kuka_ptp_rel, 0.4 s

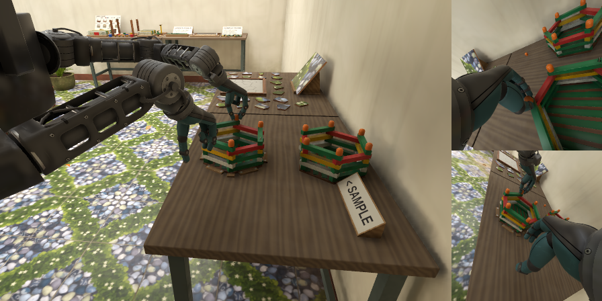R joints 74 39 -69 98 82 -66 -4, 564 -64 953, 0 0 -100, 51 86 0, 61, tips 15 9 125, 23 84 125, 7 84 125, -10 40 66. L joints 78 49 -79 97 46 -84 78, 634 278 913, 1 0 -100, -87 -50 0, 10, tips 15 -34 124, 23 -59 125, 6 -59 125, -10 -43 56. Torso joints 266. Base. Camera 703 -652 1280, -10 87 -48, 99 11 -1

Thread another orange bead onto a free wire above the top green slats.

L: GRIP(24.0)
L: SET_thumb({thumb_x 0.4, thumb_y 17.0, thumb_z 2.4})
L: SET_index({index_x 1.2, index_y -13.9, index_z 1.4})
L: SET_middle({middle_x 0.0, middle_y -13.8, middle_z 1.5})
L: SET_ring({ring_x 0.0, ring_y 0.6, ring_z 2.0})
